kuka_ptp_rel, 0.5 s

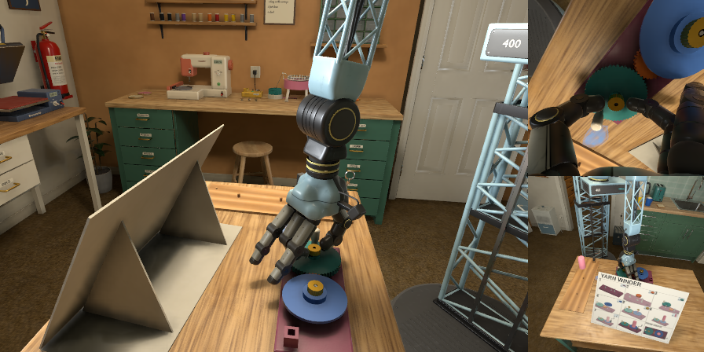R joints 7 64 1 105 -6 10 -5, 653 -66 47, 1 0 -100, 100 7 1, 32, tips 0 -29 157, 30 117 164, 0 26 159, -30 120 161. Torso joints 728. Camera 1010 379 463, -43 -81 -40, -89 46 2

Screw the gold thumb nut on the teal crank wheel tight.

PTP_REL {A1 0.22, A2 0.04, A3 0.07, A4 -0.11, A5 -0.08, A6 0.32, A7 -0.23}
GRIP(21.3)
SET_thumb({thumb_x 0.0, thumb_y 7.0, thumb_z 0.5})
SET_index({index_x 0.0, index_y 2.2, index_z -2.1})
SET_middle({middle_x 0.0, middle_y -6.2, middle_z 0.8})
SET_ring({ring_x 0.0, ring_y 0.9, ring_z -1.2})
